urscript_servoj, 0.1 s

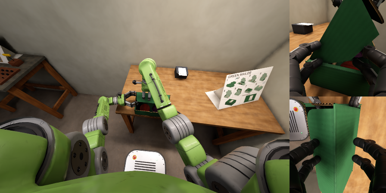R joints -29 0 83 31 51 -140 81, 509 26 194, 10 0 -100, 100 0 10, 60, tips 18 -40 146, 18 36 146, -18 36 146, -18 -43 146. L joints 22 -1 57 7 125 -118 14, 522 108 102, 24 -97 -3, -97 -25 1, 64, tips 18 42 147, 18 -38 147, -18 -38 146, -18 38 147. Torso joints 723. Base. Camera 97 6 758, 56 5 -82, 9 -100 0
servoj([-0.5011, -0.0022, 1.4420, 0.5418, 0.8927, -2.4375, 1.4189]) # right
rq_move(133) # right
set_thumb([0.018, -0.040, 0.146]) # right
set_index([0.018, 0.036, 0.146]) # right
set_middle([-0.018, 0.036, 0.146]) # right
set_ring([-0.018, -0.043, 0.146]) # right
servoj([0.3828, -0.0229, 1.0024, 0.1302, 2.1789, -2.0660, 0.2443]) # left
rq_move(126) # left
set_thumb([0.018, 0.042, 0.147]) # left
set_index([0.018, -0.038, 0.147]) # left
set_middle([-0.018, -0.038, 0.146]) # left
set_ring([-0.018, 0.038, 0.147]) # left
set_torso([0.723])
set_base([0.000, 0.000, 0.0000])

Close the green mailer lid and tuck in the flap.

servoj([-0.4999, 0.0037, 1.4273, 0.5456, 0.8816, -2.4295, 1.4089]) # right
rq_move(129) # right
set_thumb([0.018, -0.041, 0.146]) # right
set_index([0.018, 0.037, 0.147]) # right
set_middle([-0.018, 0.037, 0.147]) # right
servoj([0.3721, 0.3410, 0.6654, 0.0185, 2.2107, -2.2990, 0.3300]) # left
rq_move(127) # left
set_thumb([0.018, 0.039, 0.147]) # left
set_index([0.018, -0.040, 0.147]) # left
set_middle([-0.018, -0.040, 0.147]) # left
set_ring([-0.018, 0.041, 0.147]) # left
set_torso([0.721])
